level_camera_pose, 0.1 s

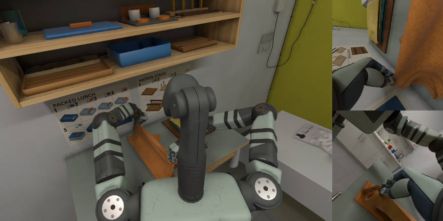R -5 693 596, -30 93 -19, -81 -36 -46, 0, tips 12 30 106, 17 43 106, 1 42 107, -10 39 103. L -208 695 918, -44 82 36, -82 -20 -54, 0, tips 11 -31 106, 17 -44 106, 4 -43 106, -10 -38 102. Base. Camera 800, -3 55 83, 100 6 0
R499673399470593481419464454000t500500500i500500500m500500500r500500500 L448674479456582536418480446000t500500500i500500500m500500500r500500500 B500500500

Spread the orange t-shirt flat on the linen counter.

R502677401468592479419462455000t503527489i498484493m503490495 L452677482453581536419477446000t504473488i500516493m500508496
